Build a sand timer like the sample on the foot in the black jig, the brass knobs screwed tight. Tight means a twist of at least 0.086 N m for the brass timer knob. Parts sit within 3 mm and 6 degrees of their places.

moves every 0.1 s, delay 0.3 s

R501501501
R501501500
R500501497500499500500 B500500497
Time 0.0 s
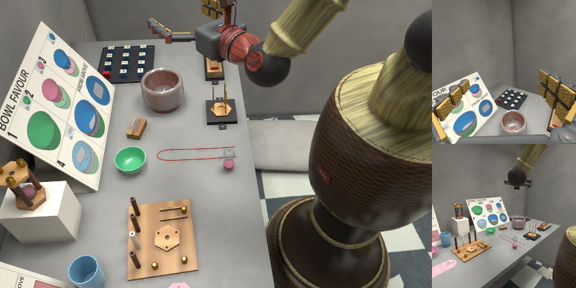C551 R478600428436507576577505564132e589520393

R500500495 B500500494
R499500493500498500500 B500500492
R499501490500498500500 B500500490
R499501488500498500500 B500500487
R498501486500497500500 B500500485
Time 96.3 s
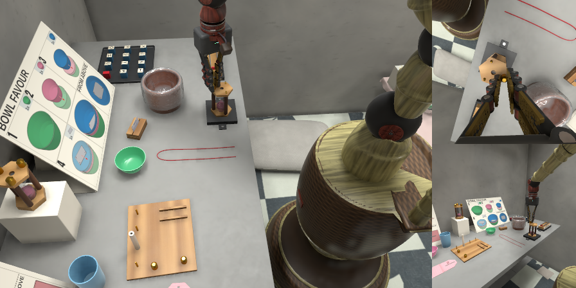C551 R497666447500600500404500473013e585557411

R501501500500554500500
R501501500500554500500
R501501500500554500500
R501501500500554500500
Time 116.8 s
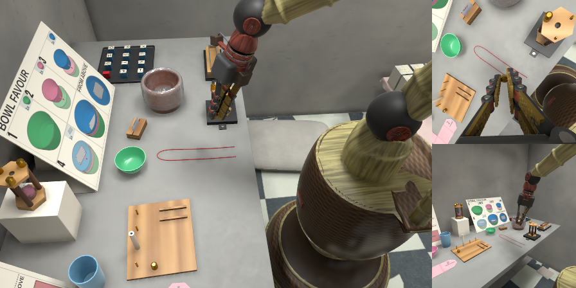C551 R500660413474597499575521562012e613555400

R509503539502493488500
R507502527501495491500
R505501513501497495500
hold
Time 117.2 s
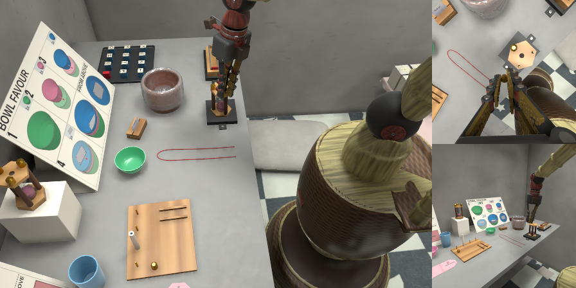C551 R506661437494600499567505574012e599554405

hold
R500500499
hold
hold
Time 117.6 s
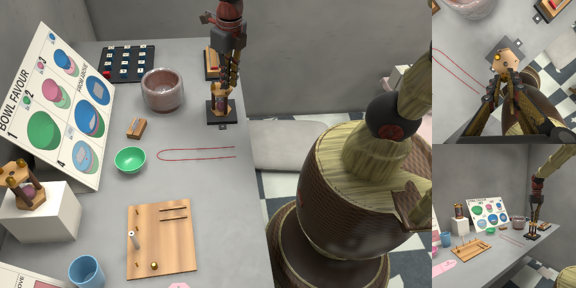C551 R507661443500600500564500577012e597555406

hold
R500501499
hold
hold
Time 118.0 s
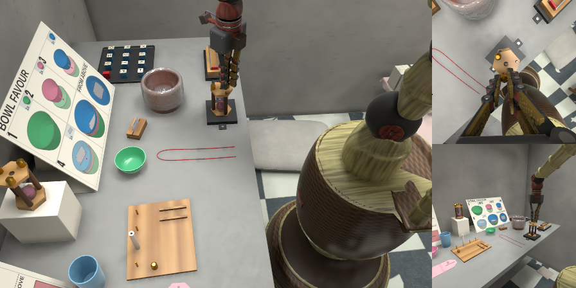C551 R507661442500600500564500577012e597555406

hold
R501507500
R501514500
R501515500
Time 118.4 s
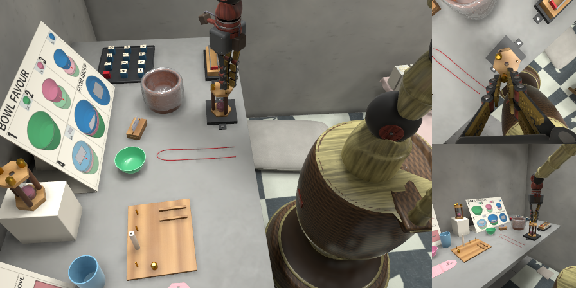C551 R507661442500600500564500577012e596555406

R501510500
R501509500
hold
hold
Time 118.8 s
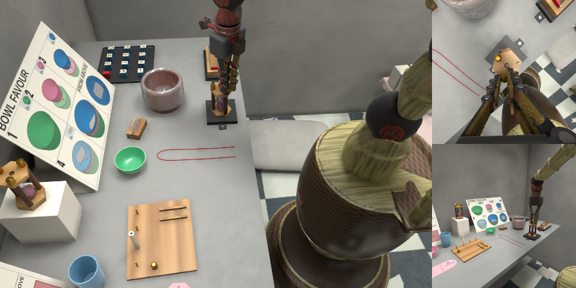C551 R507665442500600500564500577012e595555407

R501504500
R501500500
R501500499
R500500499
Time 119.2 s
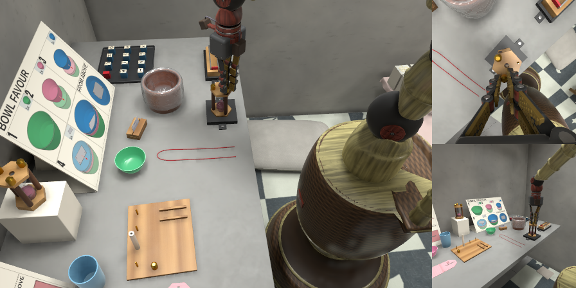C551 R507665442500600500564500577012e595555407

R501501500
R501503500
R501506500
R501506500
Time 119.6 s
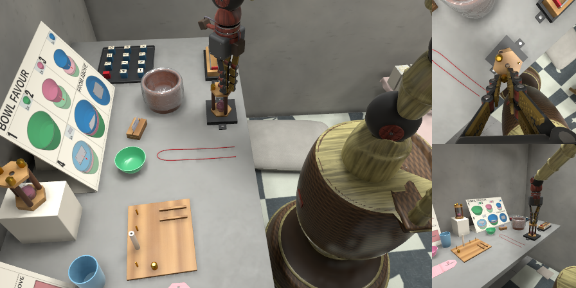C551 R506665442500600500564500577012e595555407

hold
hold
R501504500500523500500
R501504500500545500500
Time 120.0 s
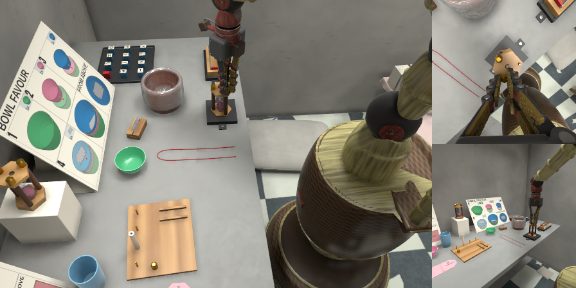C551 R506666442500600500564500577012e594555407

R501504500500553500500
R501504500500553500500
R501504500499554500500
R501504500499554500500
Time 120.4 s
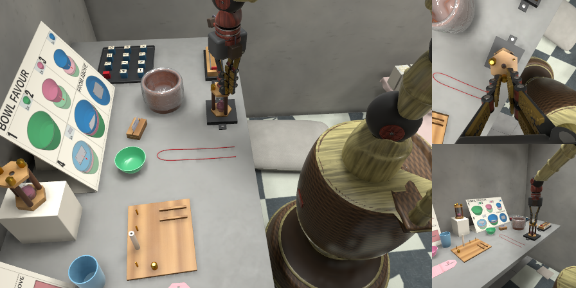C551 R506666442499600500594500534012e594555407

R501504500500554500500
R501504500500554499500
R501504500499554500500
R501504500499554500500
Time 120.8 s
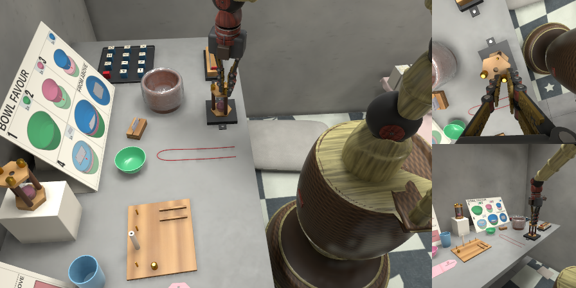C551 R506666442499600501589501455012e594555407

R501504500499553500500
R501503500499553500500
R501503500499554500500
R501503499500554500500
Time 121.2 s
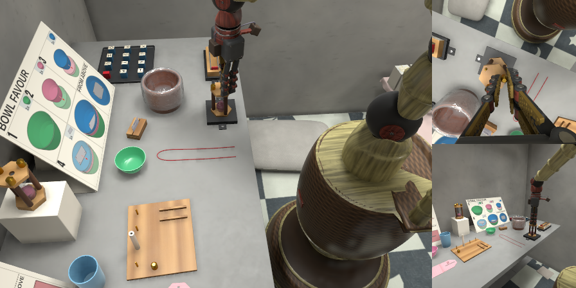C551 R506666442500600500530500404012e594555407

R501503499500554500500
R501503500499554500500
R501503500499554500500
R501503500499554500500
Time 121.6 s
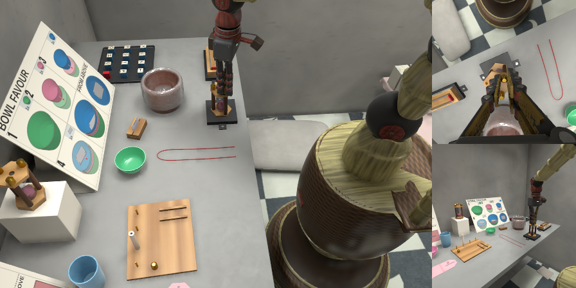C551 R506666442500600501451501413012e594555407

R501503500500554500500
R501503500500554500500
R501503500500554500500
R501503500500554500500
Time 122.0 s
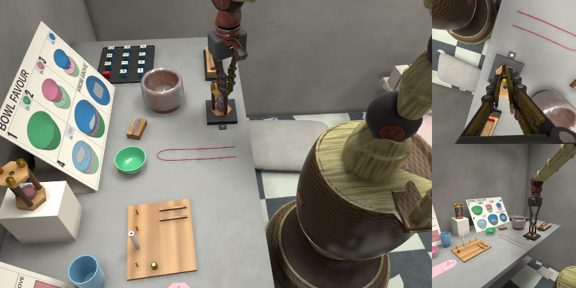C551 R506666442500600500403500475012e594555407

R501503500500553500500
R501503500500553500500
R501503500500554500500
R501503500500554500500
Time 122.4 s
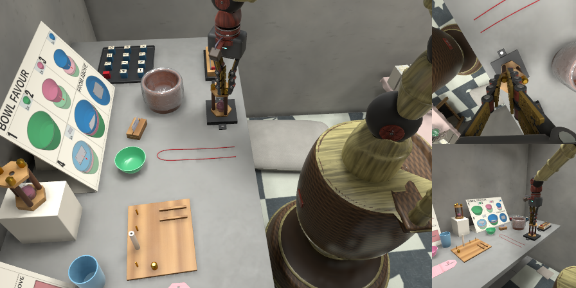C551 R506666442500600500410500544012e594555407

R501503500500554500500
R501503500500551500510
R501503500500537500507
R501503500500517500500
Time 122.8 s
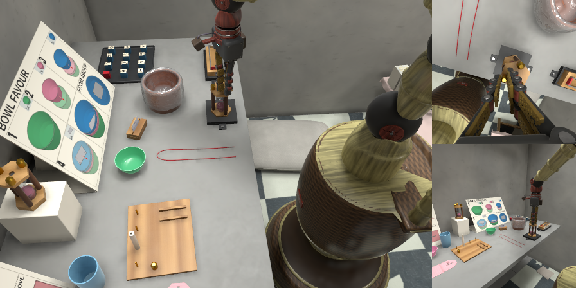C551 R506666442500600500479500598012e594555407

R501503500500487500500
R501501500500460500500
R502500500500448500500
R502501500500446500500
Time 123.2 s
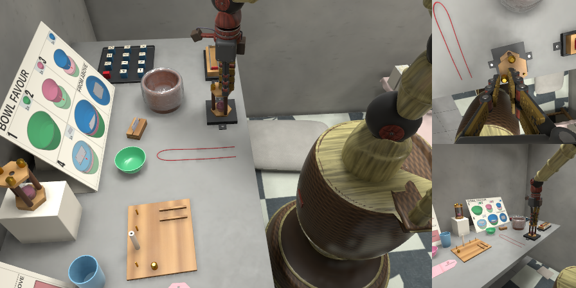C551 R506667442500600500509500600020e594555407

R501501500500446500500
R501501500500446500500
R501500500500446501500
R501500500500446501500
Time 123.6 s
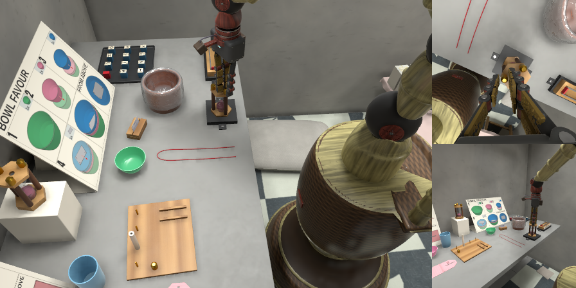C551 R507667442500600500437500578020e594555407

R501500500500446500500
R501501500500446500500
R500501500500446500500
R501501500500446500500
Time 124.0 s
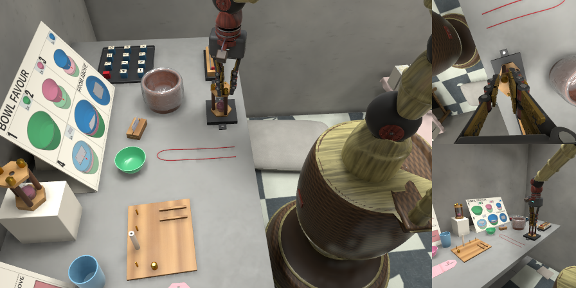C551 R507667442500600500400500497020e594555407

R501501500500446500500
R501501501500446500500
R501501501500446500500
R501501500500446500500
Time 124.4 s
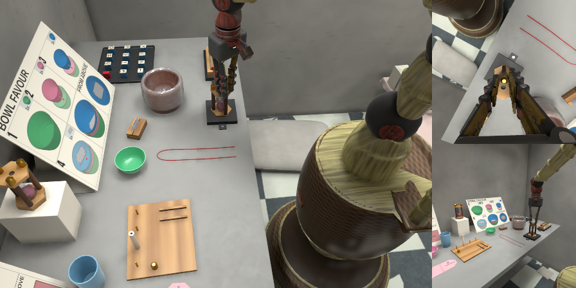C551 R507667442500600500434500425020e594555407

R500500500500446501500
R500500500500446501500
R501501500501446500500
R501501499501446500500
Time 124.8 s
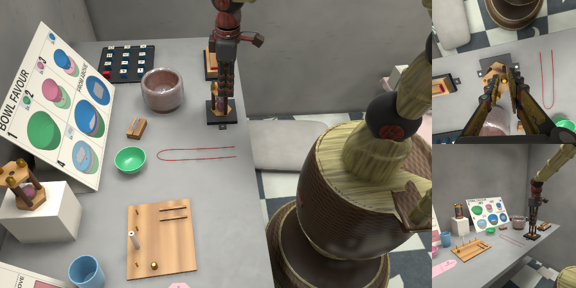C551 R506667442500600499511499401020e594555408

R501501499500446500500
R501500500500446500500
R501501500500446500500
R501501499500446501500
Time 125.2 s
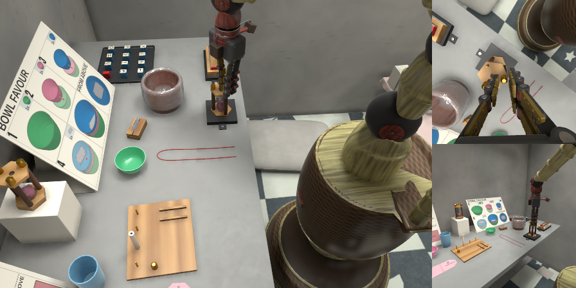C551 R506667442500600500574500432020e594555407

R501501499500446501500
R501500500500446500500
R501500500500446500500
R501501500500449500489
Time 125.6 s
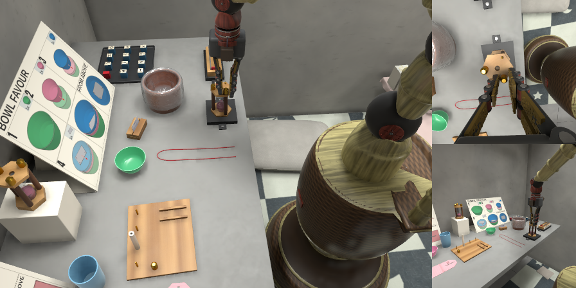C551 R506667442500600500598500518020e594554407

R501501500500463500500
R501501500500479500500
R501500500500491501500
hold
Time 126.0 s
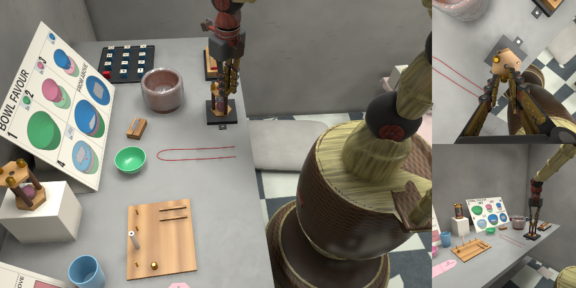C551 R506667442500600500562500578020e593554408

Re504509498
Re503509498
Re502506498
hold
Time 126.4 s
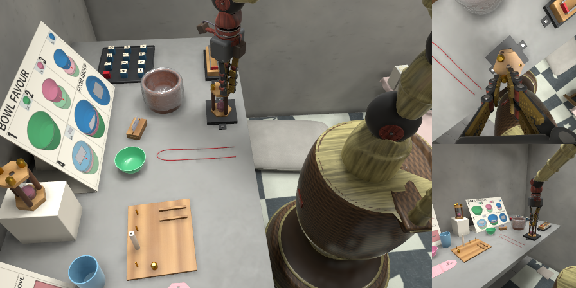C551 R506667442500600500556500583013e594555407

hold
hold
hold
hold
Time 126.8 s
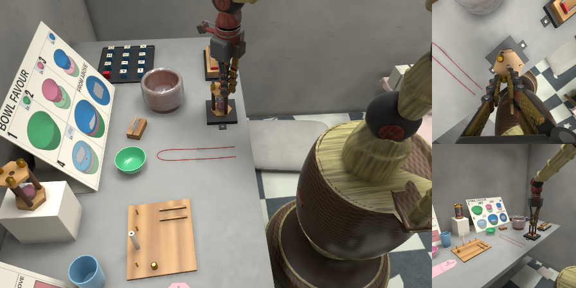C551 R506667442500600500556500583013e595556407

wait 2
R502500500500523500500
R501500500500546500500
R501500500500553500500
R501501500500553499500
R501501499500554500500
R501500499500554500500
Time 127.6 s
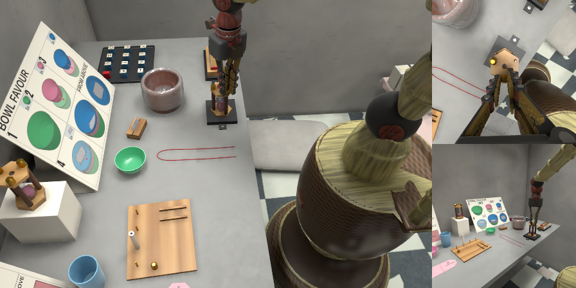C551 R506667442499600500591501542013e595556407

R501500500500554500500
R501500500499554500500
R501501500499554500500
R501501500500555500500
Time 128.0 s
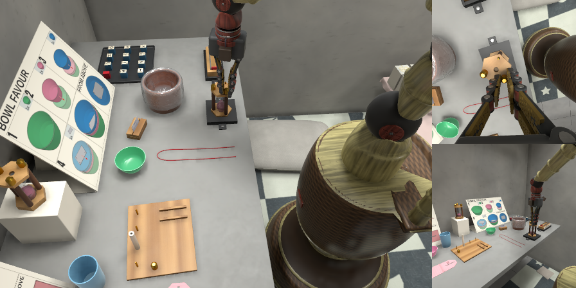C551 R506667442500600500593501462013e595556407

R502500500500555500500e501502500
R502500500499554500500
R501500500499554500500
R501500499500554500500
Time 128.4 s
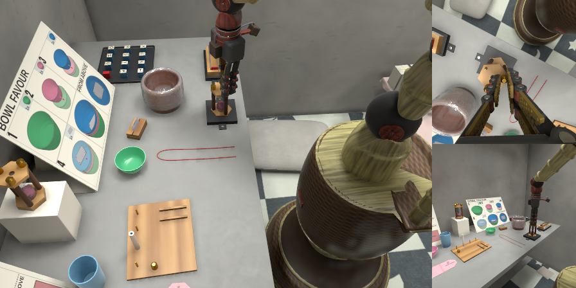C551 R507667442500600500535501406013e595556407

R501501499500554500500
R502501499499554500500
R501500500499554500500
R501500500499554500500
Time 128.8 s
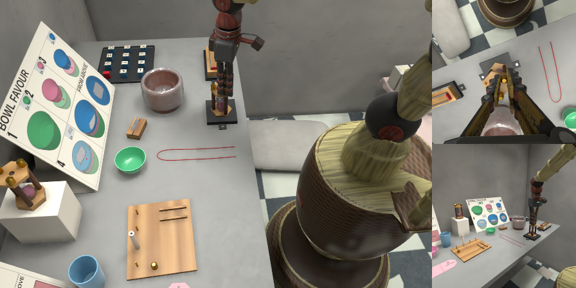C551 R507667442500600501464500407013e595556407

R501500500500554500500
R501501499500554500500
R501501499500554500500
R501500500500554500500
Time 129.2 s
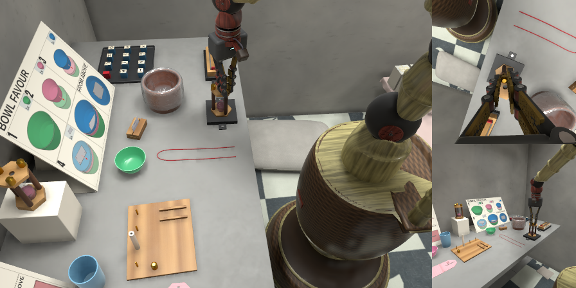C551 R507667442500600500407500462013e595556407

R501500500500554500500
R501500500500554500500
R501500500500554500500
R501500500500554500500
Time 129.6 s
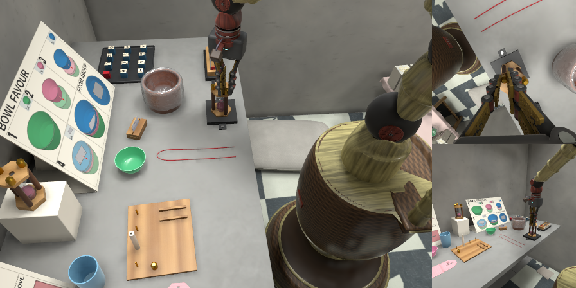C551 R507667442500600500414500551013e595556407

R501500500500554500500
R501500499500551500510
R501500499500537500506
R501500500500517500500
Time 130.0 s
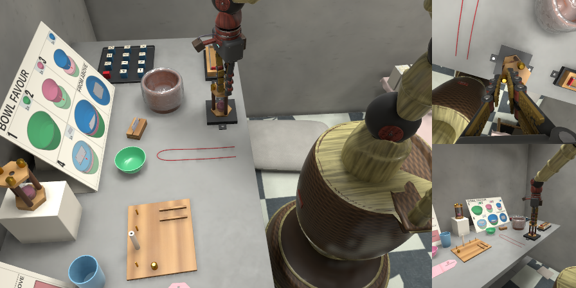C551 R507667442500600500479500598013e595556407

R501500500500486500500
R501501500501459500500
R501501500501448500500
R501501500500446500500
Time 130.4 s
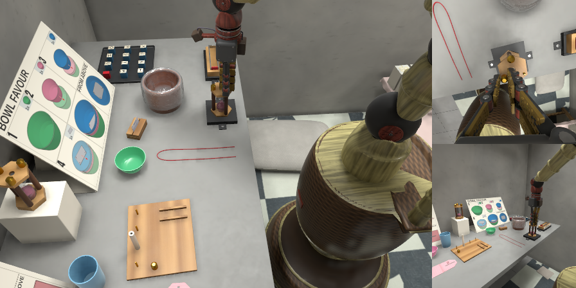C551 R507667442500600500502500600019e595556407

R501501500500446500500
R501501500500446500500
R501500500500446500500
R501500500500446500500
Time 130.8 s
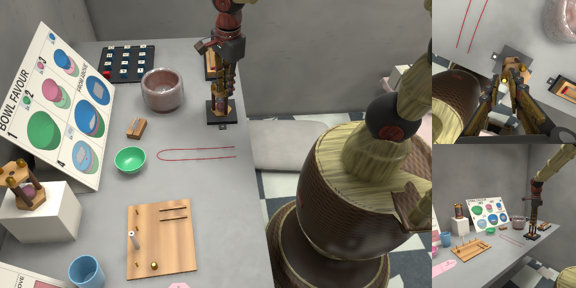C551 R507667442500600500430500571019e595556407

R501501500500446500500
R501501500500446500500
R501501500500446500500
R501501500500446500500
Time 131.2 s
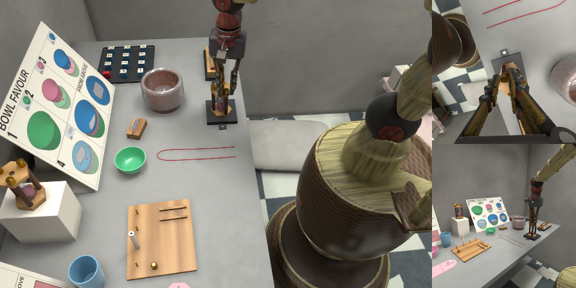C551 R507667442500600500400500497019e595556407

R501501500500446500500
R501500500500446500500
R501500500500446500500
R501501500500446500500
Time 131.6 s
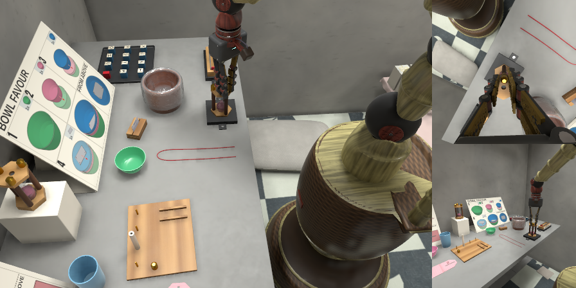C551 R507667442500600500434500425019e595556407

R501501500500446500500
R500501500500446500500
R500501500500446500500
R501501500500446500500
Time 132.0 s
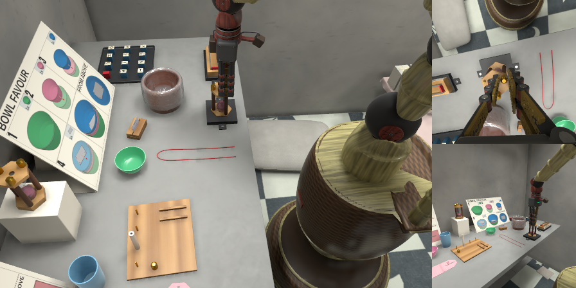C551 R507667442500600500500500400019e595556407

R501500500500446501500
R501500500500446501500
R501501500501446500500
R501501500501446500500
